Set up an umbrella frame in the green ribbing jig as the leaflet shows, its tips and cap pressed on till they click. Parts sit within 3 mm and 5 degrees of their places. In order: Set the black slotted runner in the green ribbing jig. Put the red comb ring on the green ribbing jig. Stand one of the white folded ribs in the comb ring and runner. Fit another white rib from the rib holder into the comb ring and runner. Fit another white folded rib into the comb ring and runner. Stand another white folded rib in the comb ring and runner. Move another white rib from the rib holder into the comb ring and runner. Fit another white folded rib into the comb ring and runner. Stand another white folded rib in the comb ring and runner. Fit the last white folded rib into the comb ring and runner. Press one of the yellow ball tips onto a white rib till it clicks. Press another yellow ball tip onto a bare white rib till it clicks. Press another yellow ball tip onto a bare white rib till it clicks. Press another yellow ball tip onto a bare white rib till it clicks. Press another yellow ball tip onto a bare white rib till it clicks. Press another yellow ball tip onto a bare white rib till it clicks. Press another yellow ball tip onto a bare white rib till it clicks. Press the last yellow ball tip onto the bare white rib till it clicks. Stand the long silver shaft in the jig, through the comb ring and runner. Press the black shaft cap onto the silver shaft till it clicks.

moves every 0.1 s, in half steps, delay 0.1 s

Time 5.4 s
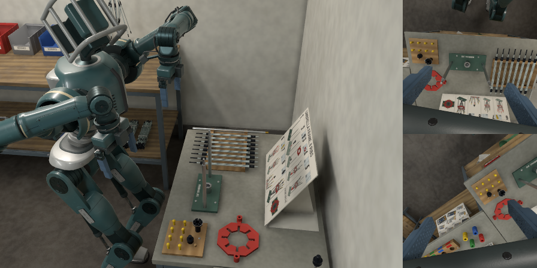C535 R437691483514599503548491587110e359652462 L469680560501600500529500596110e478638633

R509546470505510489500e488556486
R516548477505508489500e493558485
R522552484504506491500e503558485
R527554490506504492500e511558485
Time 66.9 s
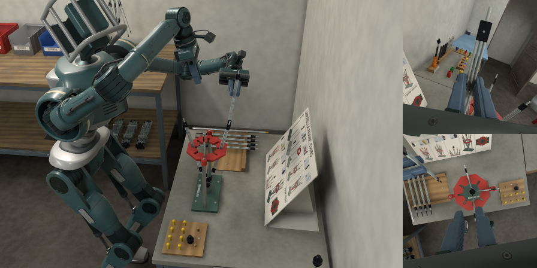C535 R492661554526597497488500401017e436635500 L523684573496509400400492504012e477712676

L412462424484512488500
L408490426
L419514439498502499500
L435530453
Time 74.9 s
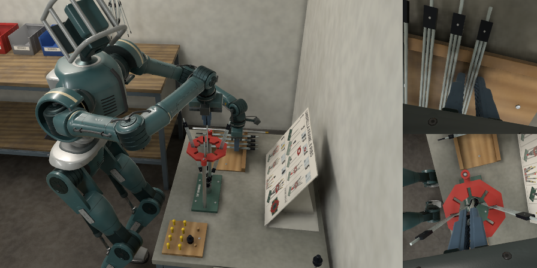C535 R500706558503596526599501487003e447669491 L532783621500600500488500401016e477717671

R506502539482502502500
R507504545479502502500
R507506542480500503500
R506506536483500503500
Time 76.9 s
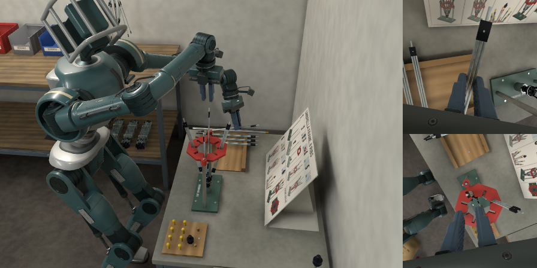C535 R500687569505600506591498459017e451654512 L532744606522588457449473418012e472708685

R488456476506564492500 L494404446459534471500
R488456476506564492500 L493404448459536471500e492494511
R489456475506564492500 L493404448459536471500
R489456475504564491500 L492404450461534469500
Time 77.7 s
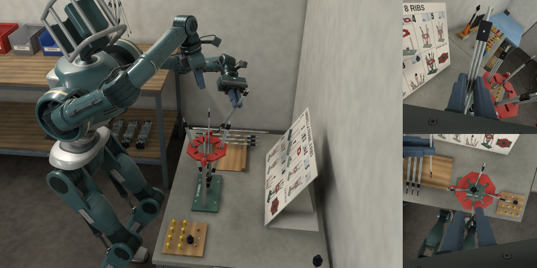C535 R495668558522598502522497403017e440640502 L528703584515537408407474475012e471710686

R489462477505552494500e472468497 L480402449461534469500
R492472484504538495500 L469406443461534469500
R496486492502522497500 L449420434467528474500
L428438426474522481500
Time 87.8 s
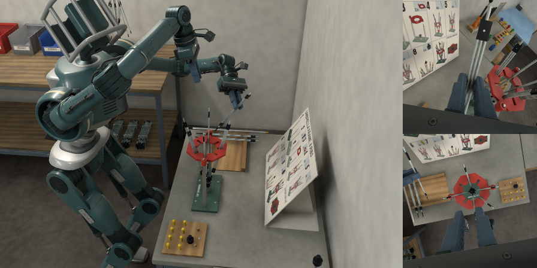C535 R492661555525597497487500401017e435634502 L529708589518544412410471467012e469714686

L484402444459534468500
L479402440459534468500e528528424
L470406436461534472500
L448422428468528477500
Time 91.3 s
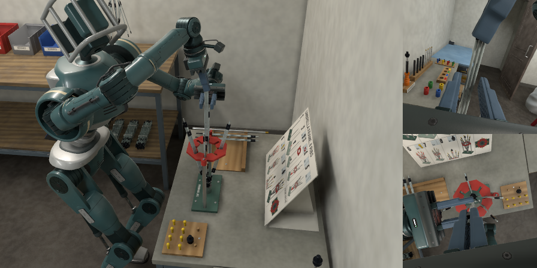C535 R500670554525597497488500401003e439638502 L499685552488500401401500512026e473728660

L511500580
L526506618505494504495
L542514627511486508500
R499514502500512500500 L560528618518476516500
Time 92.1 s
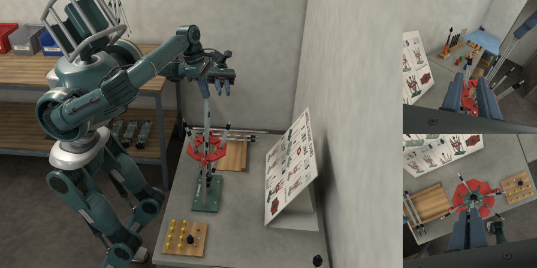C535 R499678554525596491466500406003e439639502 L517696591514522404403483482021e462721688

R495564504501546498500 L556596573537452527500e475454548
R495566504501548498500 L548606570539452528500
R496564502500548500500 L542610565536454529500
R498556503498542499500 L539612563536454529500
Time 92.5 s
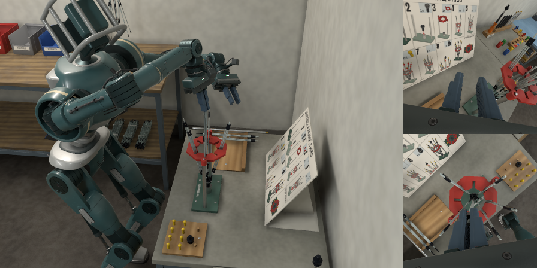C535 R498692555520597483436500423003e442642504 L529716606537551422420475445021e457711698

R498546503500534497500 L536614563537452527500
R496530502501522498500 L535614565537452527500
R497512500 L534614566536452529500
L532612568536452529500
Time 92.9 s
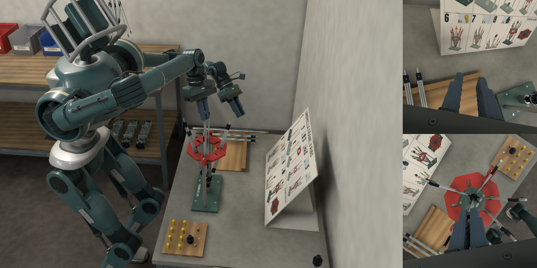C535 R498700555517596479421501439003e445644506 L536740620546576453449480417021e458711698

L529610566537454527500
L525598558534458525500
L519580546528466520500
L512552531518478513500
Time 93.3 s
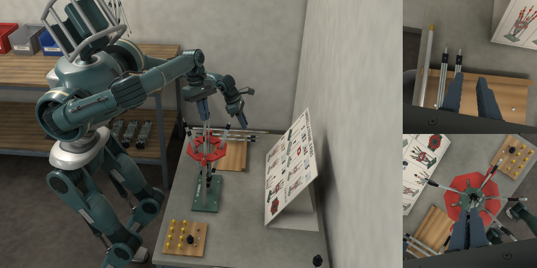C535 R498700555517596479421501439003e445644506 L542760632540590485478493403021e464716690

L505522514508490506500
L500504503
hold
L500500500
R499504502 L494506501501500506500
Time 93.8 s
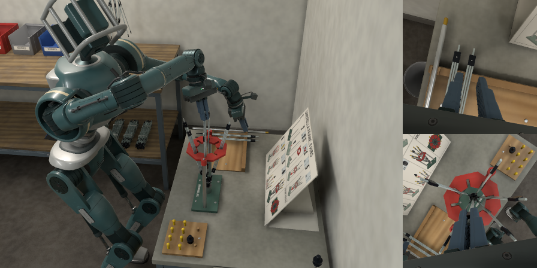C535 R498700555517596480421501438003e445644506 L544766636536593496488500401021e466718686

R498512503 L484518501502500518500
R496520505 L472532502504500532500
R498522503e502502504 L460544503506500544500
R499520502 L459552505506502544500
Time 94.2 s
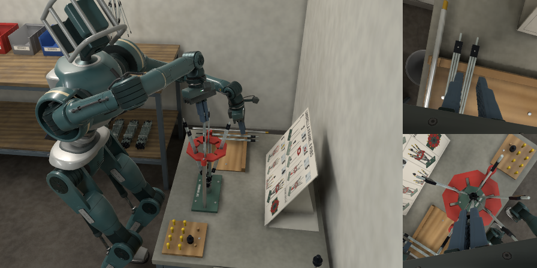C535 R497703556517596480421500438003e445645506 L539771636520598498488500401021e468719683

R499518502 L470552503505502531500
R500514500 L484544501503500517500
R500506500 L493532500
L497520500
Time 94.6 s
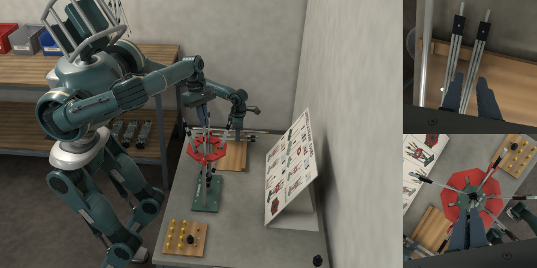C535 R497707556517596480421501438003e446646506 L534781637500600500488500401021e470721677

hold
L501502498500500500500
hold
hold
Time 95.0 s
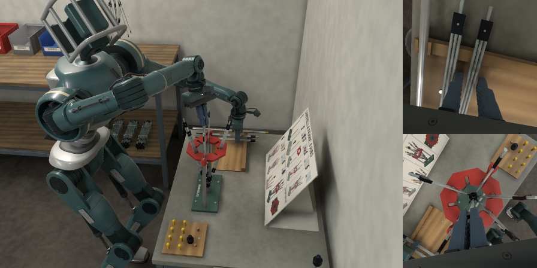C535 R497707556517596480421501438003e446646506 L534783637500600500488500401021e470722677

R494500508497502498500 L500500500500500500479
R487500518492502494500
R480502528487500491500
R475502531484500488500
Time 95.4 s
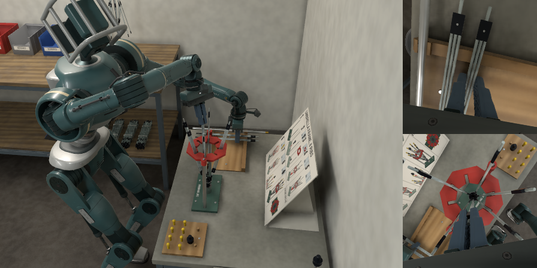C535 R495707558519595476421500439003e446645508 L534783637500600500488500401013e470722676

R473504534482502487500
R474506536484502488500
R479506529487500491500
R483504520490500493500
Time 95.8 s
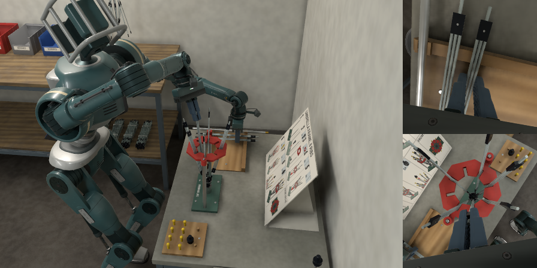C535 R490708566527590464420500440003e446641518 L534783637500600500488500401012e470722676

R490502510495500494500
hold
R500500500500500500500
hold
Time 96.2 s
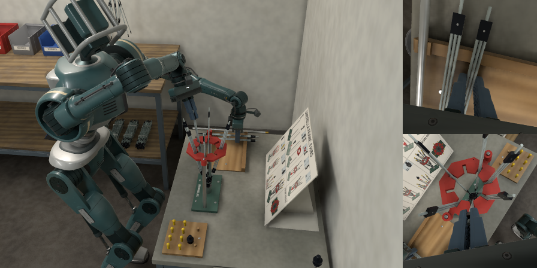C535 R488708568530587461420501440003e446640522 L534783637500600500488500401012e470722676

R500500500500500500514 L500496500
L500472500
L502442497498502499500
L502412480487510491500
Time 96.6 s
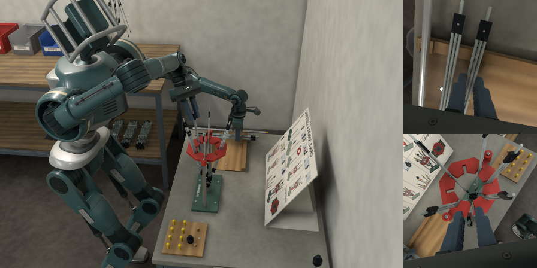C535 R488708568530587461420501440017e446640522 L534781637500600500488500401012e471721677

R500492500 L499394460476520482500
R500450500500496503500 L497396443469530475500
R504402495502490504500 L496402433462534470500
R506384485504474508500 L496408430459536471500
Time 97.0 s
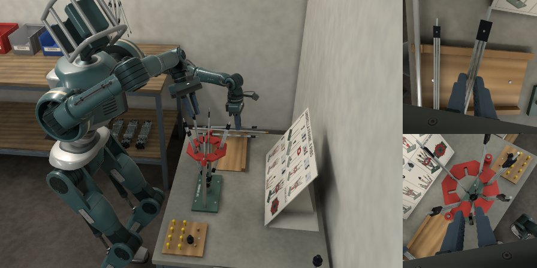C535 R488701568530588462422500438017e445639521 L534759627513597482470486405012e469716683

R510392473506456512500 L496406430458536470500
R515404466508446516500 L494406429459536471500e486504512
R513412465509442519500 L493404431459536471500
R512418467509440519500 L493406431459536471500
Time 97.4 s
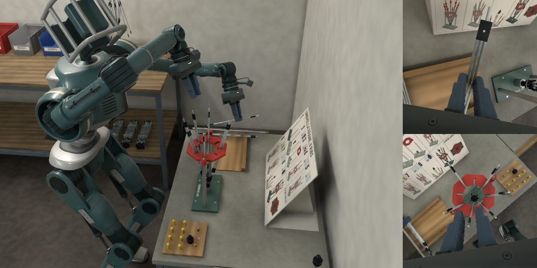C535 R490679562532592477445498416017e439634511 L533739613524583450443471424012e466715688

R512422467507440517500 L492404433459534468500
R508434471507450515500 L490404431459534468500
R505450479505462511500 L489402433458536470500
R504472488503480507500 L488402435459536471500
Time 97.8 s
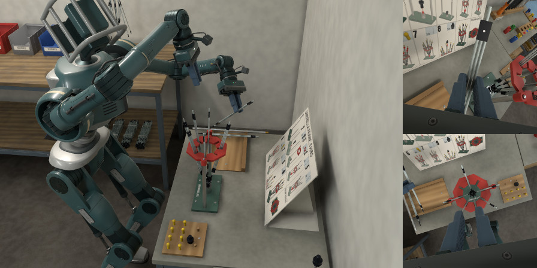C535 R492663555527596495482500402017e436635502 L531718598524559422419468451012e466717687

L487402436459536471500
L487400436459536468500
L486402438459534468500
L476402434459534471500
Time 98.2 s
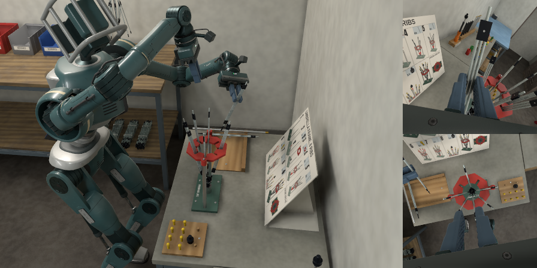C535 R493661554525597497487500401017e436635502 L528700587512533406405476479012e470721677

L467406429461534472500e531514413
L447422422469528475500
L430444420477520481500
L411468418485512489500
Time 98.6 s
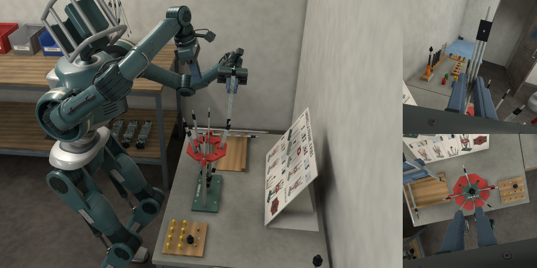C535 R493661554525597496487500401017e436635502 L521681572493506400400495507012e476724661

L407490423
L416514435
L436530451
L463538473
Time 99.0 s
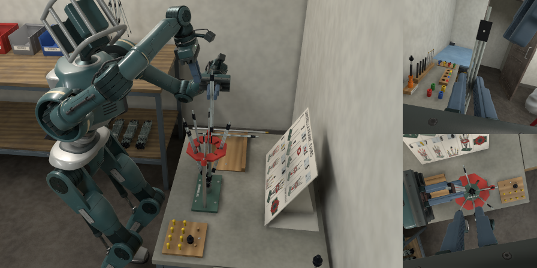C535 R493661554525597496487500401017e436635502 L501679554488500401401500512012e475728654

L489536492
L500524500
hold
R500500500
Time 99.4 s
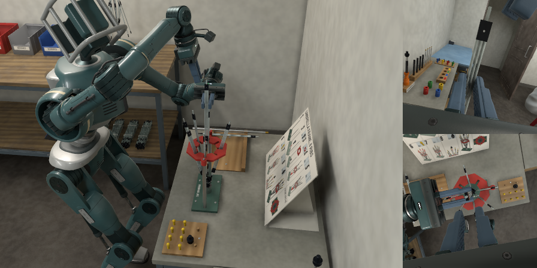C535 R493661554525597496487500401017e436635502 L499685552488500401401500512012e472733654

hold
R503502500
R518514498
R532530496
R535540496
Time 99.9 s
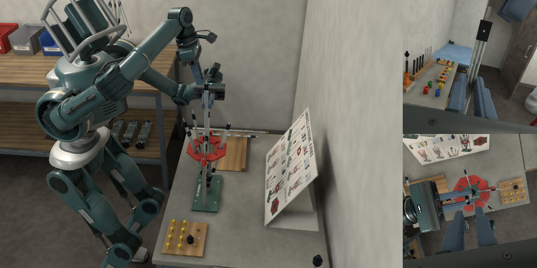C535 R495663554525597496487500401017e436635502 L498685552488500401401500512012e472733654

R528540496
R514526498
R504510501
hold
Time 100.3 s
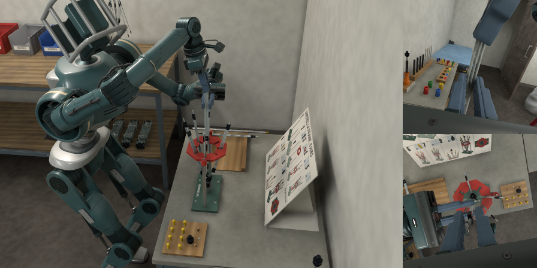C535 R500670554525597496487500401017e439639502 L499685552488500401401500512012e472733654

R500498500500500500482
hold
hold
hold
R500500500
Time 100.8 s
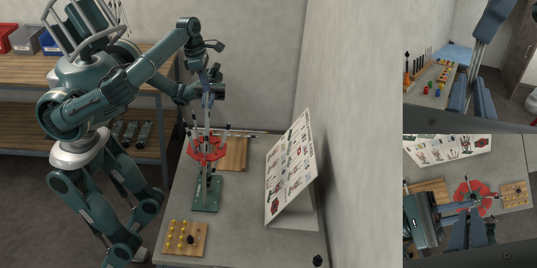C535 R500670554525597496487500401004e439639502 L499685552488500401401500512012e472733655

hold
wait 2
L500500500501500498514
hold
hold
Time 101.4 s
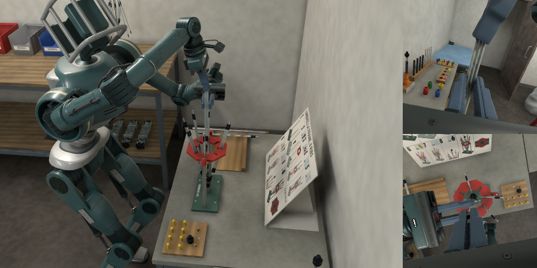C535 R500670554525597497487500401003e439639502 L499685552488500401401500512014e471733654

hold
L503502527
L509502573e480506545
L522504610502496504495e471504568
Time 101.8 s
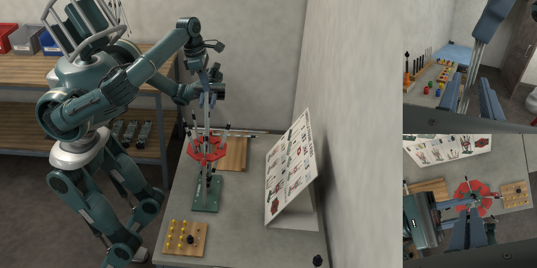C535 R500670553525597496487500401003e439639502 L499685554488501401401500512026e471733656

L533510615507490507500
R501516498501510498500 L549520610515482511500
R504542495501528498500 L564530603521474515500
R503562492500542500500 L571542596526466522500
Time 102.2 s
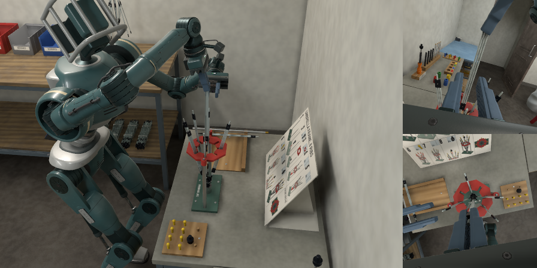C535 R500671553525597496484500401003e439639502 L505687577495505400400496505021e465732672

R502568494500546500500 L573556590530462524500
R502568494498548499500 L568568584532458523500
R502568494500548497500 L560582578534458525500
R502568494501548498500 L553590573533458526500e474468550
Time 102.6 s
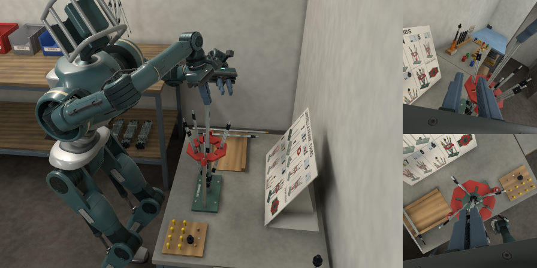C535 R500684552523597488454500411003e442642502 L520698596519526405405482476021e460724687

R504568495501548498500e513514512 L546598570533456526500e477474538
R504560495500544500500 L540602568534456525500
R502548497500534500500 L535602567534458525500
R501532496500522500500 L535604567534458525500
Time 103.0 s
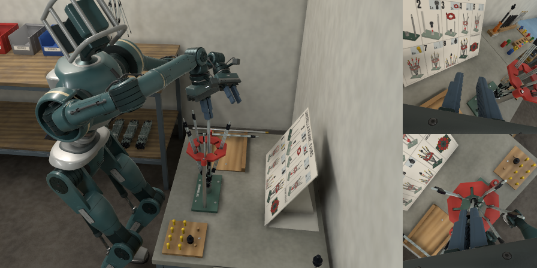C535 R501698551518597481427500432003e444646504 L530718611538552424422475443021e455718696

L534604566533456526500
R500504500500502500500 L532604568534456527500
L531602567533458526500
L528602567534458525500
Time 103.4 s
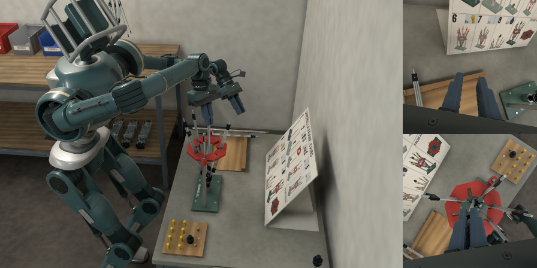C535 R501702551516597479420500439003e445647504 L537740625546576453449479417021e455716697

L527602569536458526500
L524590562531462522500
L519572548524468518500
L511548533516478512500
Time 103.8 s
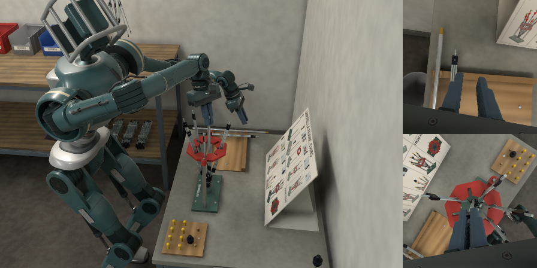C535 R501702551516597479420500439003e445647504 L543760639540591485478494403021e460720690

L505520514508490506500
L500502503
hold
hold
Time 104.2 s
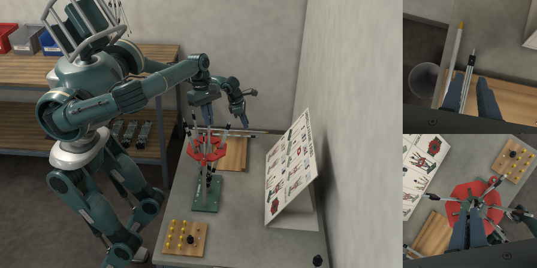C535 R501702551516597479420500439003e445647504 L544766643536593496488500401021e462721687

R499508502 L490512500502502511500
R499516504 L476526502504502525500
R499520504 L463540503505500541500
R499518502 L459548505506500546500
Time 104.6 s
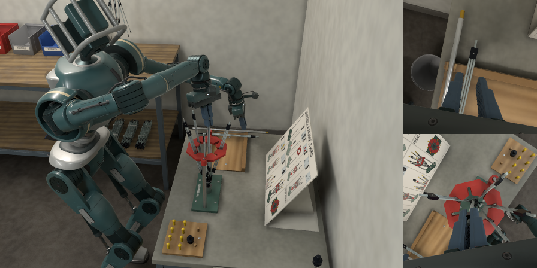C535 R501704551516597479420500440003e446648504 L542769644528596497488501401021e464722686

R500510500 L466552503505502538500
R501504498 L477550501502502524500
L489540502502500511500
L496526502
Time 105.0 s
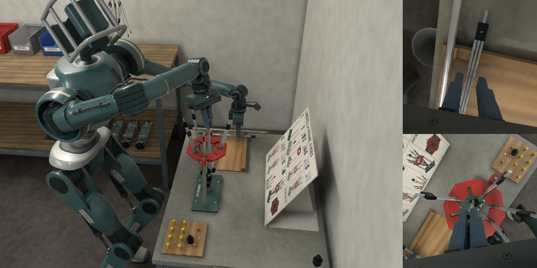C535 R501706551516597479420500439003e446649504 L535780644501600500487500401021e468723679

L499514502
hold
hold
hold
R505500494503500502500 L500498500500500500479
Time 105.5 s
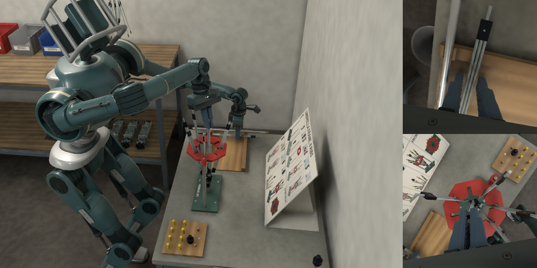C535 R501706551516597479420500439003e446649504 L535783644500600500487500401021e468724678

R509500487506500505500
R515502479510500507500
R519504474511500508500
R520504472513500509500
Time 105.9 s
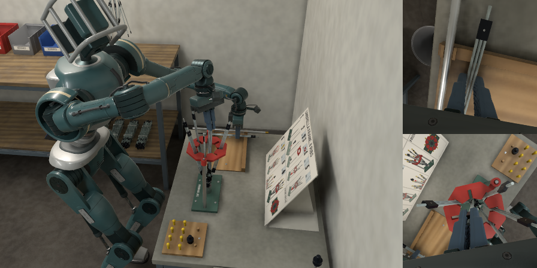C535 R503706549513598483420500439003e446650502 L535783644500600500487500401012e468724678

R521504471513500509500
R520506472513500509500
R520506472513500509500
R516506477511500508500
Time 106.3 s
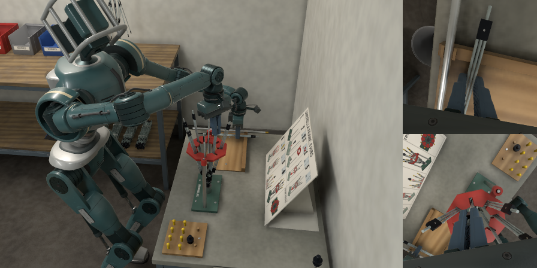C535 R507707543506600493420500439003e447654499 L535783644500600500487500401012e468724678

R512504484508500506500
R506502492
R502500497502500501500
hold
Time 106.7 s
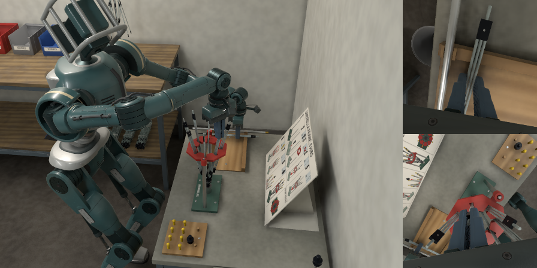C535 R510708539502600499420501439003e447657498 L535783644500600500487500401012e468724678

hold
R499500502500500500514 L501472498
L501442496497502498500
R500500500 L501412478487510491500e496484522
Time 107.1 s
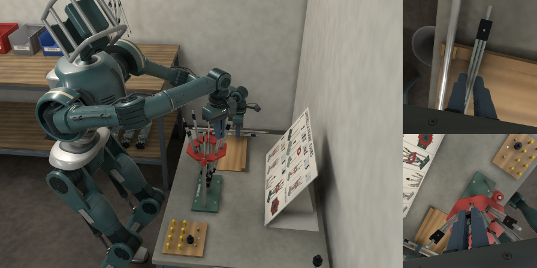C535 R510708539502600499420501439010e447657498 L535779644501600500487500401012e468724678

R500492500 L500396456476520482500
R499448502498496499500 L497394436468530477500
R493402507498490496500 L496404428463534473500
R479382519496474492500 L495406422459536471500
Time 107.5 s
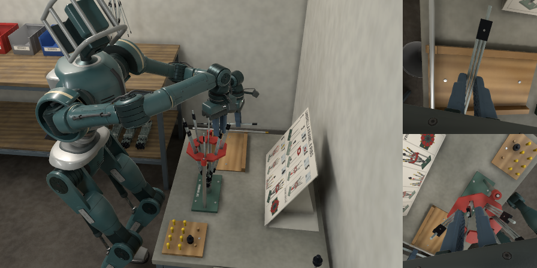C535 R510702539502600499422501438017e447656499 L535759634513597482470486406012e466720684

R466392530493456490500 L495406422458536470500
R459402537489444487500 L493404421458536470500
R455412539491442486500 L492404423458534470500
R453414540491440486500 L492404423458536470500e498518486
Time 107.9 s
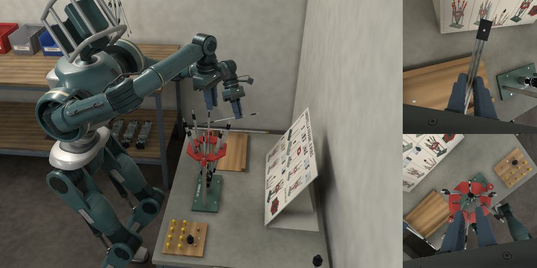C535 R503679546512599495446503416017e442645501 L533739618524583450442471424012e464720687

R456418540491442486500 L490402421459536468500
R463430535491450489500 L489400423459536468500
R471450526494464491500 L490402426458534470500
R485474514496480495500 L490402426458536470500
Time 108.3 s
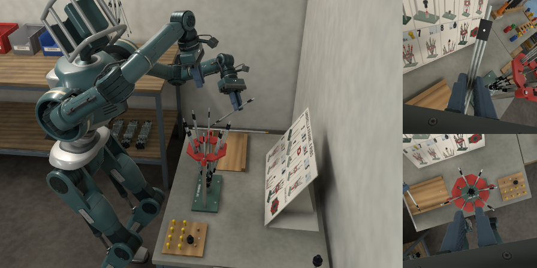C535 R495665553523597496478501402017e437636501 L531721604524562425421468448012e464723683

R496492505 L487402426459536471500
L486402428461534469500
L483400428459534468500
L477402426459534471500e531510416
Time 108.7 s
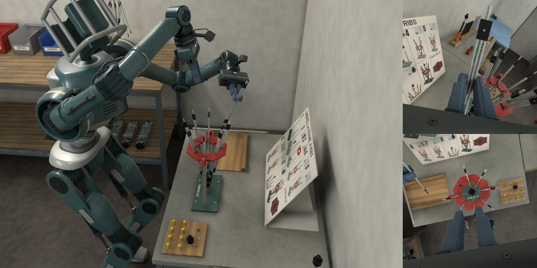C535 R493661555526597496487499401017e436635502 L528697586510529405404479483012e470726673

L467406422461534472500
L448424418468528477500
L428444416477520481500
L412470417487510491500
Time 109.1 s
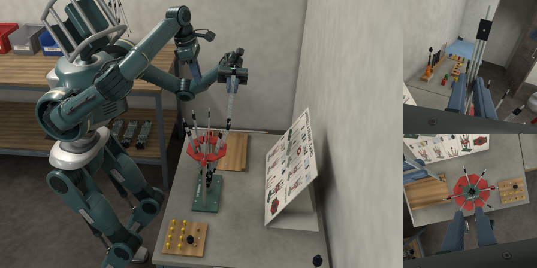C535 R493661554526597496487500401017e436635502 L519680570491504400400496509012e476727656

L407490423495504496500
L417514437e478532476
L435530453
L464538471
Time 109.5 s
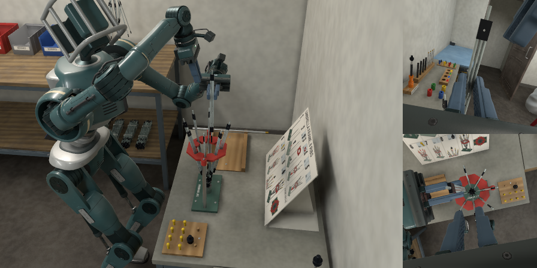C535 R493661554526597496487500401017e436635502 L503678556488501401401500512012e473732649

L488536489
L498524499
hold
hold
